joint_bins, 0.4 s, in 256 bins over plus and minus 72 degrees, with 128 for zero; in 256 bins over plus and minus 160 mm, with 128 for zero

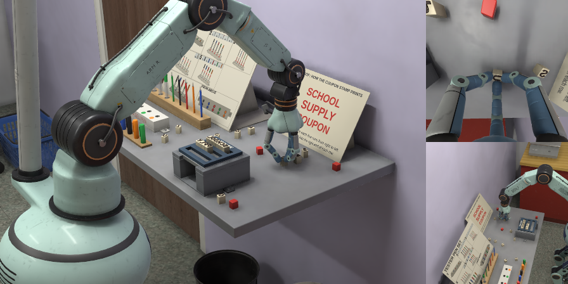R joints -2 41 87 0 45 35, 552 25 27, 0 0 -100, 84 -54 0, 10, tips 0 -16 146, 12 10 145, -6 4 142. Torso joints 290. Base. Camera -531 -1244 868, 50 75 -43, 82 -57 -4

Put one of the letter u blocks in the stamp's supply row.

127 110 145 128 127 128 0 128 126 130 132 129 131 124 131 131 128 128 128 128
